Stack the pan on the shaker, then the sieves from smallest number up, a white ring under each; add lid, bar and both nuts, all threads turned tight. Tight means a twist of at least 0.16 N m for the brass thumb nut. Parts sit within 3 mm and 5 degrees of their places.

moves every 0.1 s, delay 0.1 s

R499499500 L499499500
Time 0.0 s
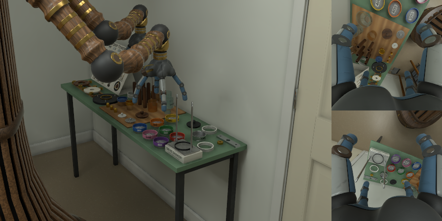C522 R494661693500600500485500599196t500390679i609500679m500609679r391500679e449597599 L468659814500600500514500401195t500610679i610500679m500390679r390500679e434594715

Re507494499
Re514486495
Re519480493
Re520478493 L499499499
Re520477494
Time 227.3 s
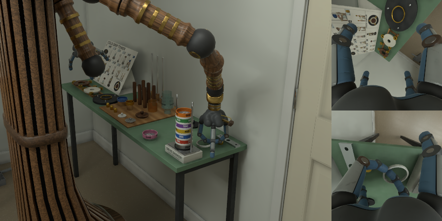C522 R557727716500600500401500512000t500491661i616500677m500510661r370500671e530588642 L389673875511582556524553419195t500610679i610500679m500390679r390500679e415638741

hold
R498497500
R498487498500501500500
R499474496500503500500
R499463492500506500500
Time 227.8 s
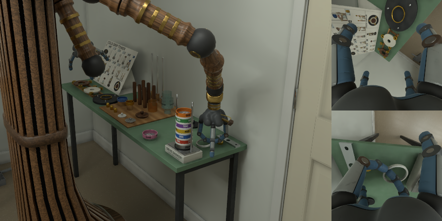C522 R556723715500600500401500514000t500491662i616500677m500510661r370500671e531584638 L389673875511582556524553419195t500610679i610500679m500390679r390500679e415638741

R498457487500510501500e506474476 L498500500
R498452483500513501500e504471471
R497450480500516501500e501471468
R495451479500518502500t500505496e499472469
R495453481500518502500e497474471
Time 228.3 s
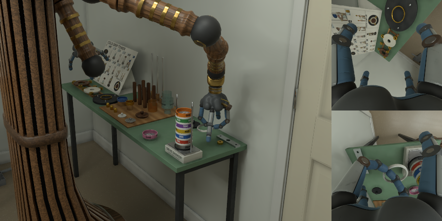C522 R555699707500600501407500536000t500491662i616500677m500510661r370500671e532568621 L388673875511582556524553419195t500610679i610500679m500390679r390500679e415638741

R494456483500518502500e495477472
R493459485500519502500e494480475
R491464487500519502500e494482478
R490467490500519501500
R489470491500519501500
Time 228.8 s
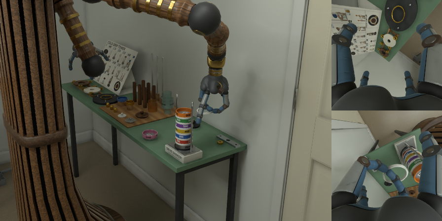C522 R552677698498600502425498567000t500491662i616500677m500510661r370500671e528557607 L388673875511582556524553419195t500610679i610500679m500390679r390500679e415638741

R488473493501518502500
R486477493501518502500
R485479495501518501500
R483482496501518501500
R482484496501519501500e493497489
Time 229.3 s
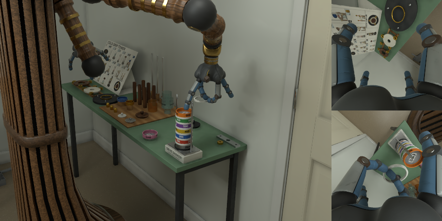C522 R545663695498600505454495589000t500491662i616500677m500510661r370500671e523554597 L388673875511582556524553419195t500610679i610500679m500390679r390500679e415638741

R481487496501518501500
R480489497501518501500
R479491497501518501500
R478493497501518500500
R477495496501518500500
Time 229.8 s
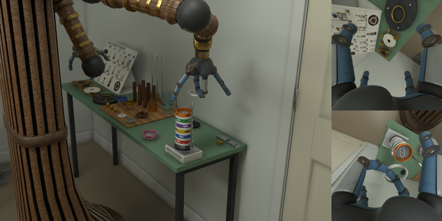C522 R535657693499600507488493599000t500491662i616500677m500510661r370500671e517555590 L388673875511582556524553419195t500610679i610500679m500390679r390500679e415638741

R477497496501518500500
R477498497501519500500
R476500497501519501500
R477501496500518501500e490513493
R477503497500518500500e491514495
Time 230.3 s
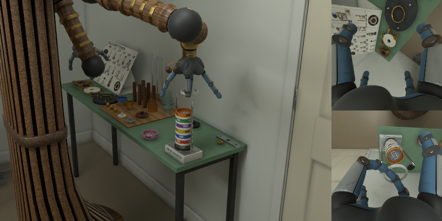C522 R523657691502600509524491597000t500491662i616500677m500510661r370500671e510563584 L388673875511582556524553419195t500610679i610500679m500390679r390500679e415638741

R478505497501518500500
R479506498501518500500
R481507498500518500500
R482509499500518500500
R485511501500518499500
